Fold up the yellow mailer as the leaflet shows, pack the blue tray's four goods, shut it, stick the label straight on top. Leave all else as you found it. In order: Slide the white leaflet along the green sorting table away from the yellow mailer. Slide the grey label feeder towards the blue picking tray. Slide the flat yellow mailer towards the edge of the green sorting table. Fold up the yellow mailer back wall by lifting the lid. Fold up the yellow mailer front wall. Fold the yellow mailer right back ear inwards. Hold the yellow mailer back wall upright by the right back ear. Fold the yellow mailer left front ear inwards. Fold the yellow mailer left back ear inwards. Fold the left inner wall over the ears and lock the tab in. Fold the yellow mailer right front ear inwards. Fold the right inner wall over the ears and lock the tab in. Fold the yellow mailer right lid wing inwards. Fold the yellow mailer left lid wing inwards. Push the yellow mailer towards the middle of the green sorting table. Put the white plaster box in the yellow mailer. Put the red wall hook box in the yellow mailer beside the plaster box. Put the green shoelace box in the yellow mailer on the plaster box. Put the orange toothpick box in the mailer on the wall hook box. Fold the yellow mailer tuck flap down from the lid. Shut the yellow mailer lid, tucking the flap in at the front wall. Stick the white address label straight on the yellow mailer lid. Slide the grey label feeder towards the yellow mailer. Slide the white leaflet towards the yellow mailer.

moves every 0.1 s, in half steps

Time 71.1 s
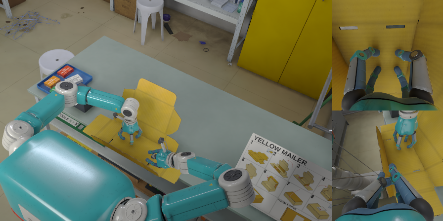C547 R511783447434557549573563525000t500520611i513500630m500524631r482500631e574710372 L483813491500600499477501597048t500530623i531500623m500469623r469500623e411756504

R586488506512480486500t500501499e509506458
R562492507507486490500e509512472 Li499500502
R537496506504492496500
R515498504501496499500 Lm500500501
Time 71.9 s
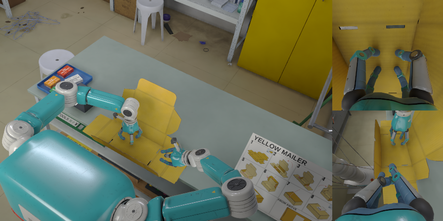C547 R522782448433559546574557535000t500520611i514500630m500524630r482500631e575711365 L483813491500600499477501597048t500530623i531500623m500469623r469500623e411756504

R503502506
R514506514501498499500t500501499
R531512526506494497500
R550522543511488495500
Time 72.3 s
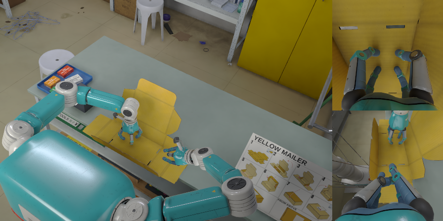C547 R527784451433558545574555539000t500520610i514500630m500524630r482500631e576713367 L483813491500600499477501597048t500530623i531500623m500469623r469500623e411756504

R566530556514486495500m500498500
R570534563514484495500t500501499
R567538566513482496500
R558544572511482500500e500584566
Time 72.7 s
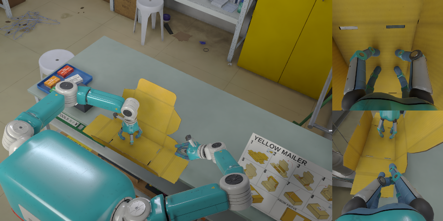C547 R541791464429556542569548554000t500520610i514500630m500524631r482500631e577724377 L483813491500600499477501597048t500530623i531500623m500469623r469500623e411756504

R551548576513482504500e492598572 Lr500500501e496516499
R544552574511482506500t500502499e479602579
R529550573508484506500m500497500e463592586
R499548568506490503500
